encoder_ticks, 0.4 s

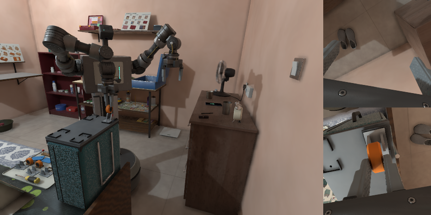R joints 119 12 -110 108 -69 23 -129, 477 -85 983, 0 -1 -100, 72 70 0, 21. L joints 138 22 -135 83 -74 46 140, 564 290 1128, 0 0 -100, 0 100 0, 110. Torso joints 672. Base. Camera 1456 -284 1293, -83 47 -32, 48 88 3
3399,2179,800,3273,1264,2304,584,21,3622,2296,514,2992,1201,2574,3636,110,672,0,0,2048

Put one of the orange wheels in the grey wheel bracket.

3390,2186,805,3294,1271,2276,604,0,3622,2296,515,2993,1201,2573,3637,110,673,0,0,2048
